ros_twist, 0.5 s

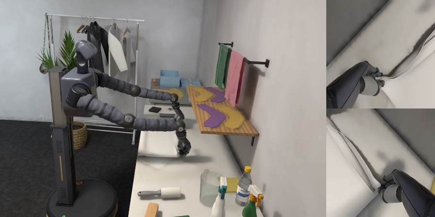R 703 -192 151, -34 0 -94, 87 39 -31, 0, tips 16 53 119, 21 61 126, 4 48 121, -12 51 122, -28 53 109. L 700 262 151, -33 3 -94, -94 10 33, 0, tips 17 -48 121, 22 -59 127, 5 -55 125, -13 -50 122, -28 -52 109. Base. Camera 540 -1775 1042, 2 94 -35, 100 0 6

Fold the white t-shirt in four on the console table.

right_twist: {linear: {x: -0.002, y: -0.003, z: 0.001}, angular: {x: 0.00, y: 0.00, z: 0.00}}
right_gripper: {position: 0.000}
right_thumb: {thumb_x: 0.000, thumb_y: 0.000, thumb_z: 0.000}
right_index: {index_x: 0.000, index_y: 0.000, index_z: 0.000}
right_middle: {middle_x: 0.000, middle_y: 0.000, middle_z: 0.000}
right_ring: {ring_x: 0.000, ring_y: 0.000, ring_z: 0.000}
right_little: {little_x: 0.000, little_y: 0.000, little_z: 0.000}
left_twist: {linear: {x: 0.004, y: 0.000, z: -0.001}, angular: {x: 0.00, y: 0.00, z: 0.00}}
left_gripper: {position: 0.000}
left_thumb: {thumb_x: 0.000, thumb_y: 0.000, thumb_z: 0.000}
left_index: {index_x: 0.000, index_y: 0.000, index_z: 0.000}
left_middle: {middle_x: 0.000, middle_y: 0.000, middle_z: 0.000}
left_ring: {ring_x: 0.000, ring_y: 0.000, ring_z: 0.000}
left_little: {little_x: 0.000, little_y: 0.000, little_z: 0.000}
cmd_vel: {linear: {x: 0.000, y: 0.000}, angular: {z: 0.000}}
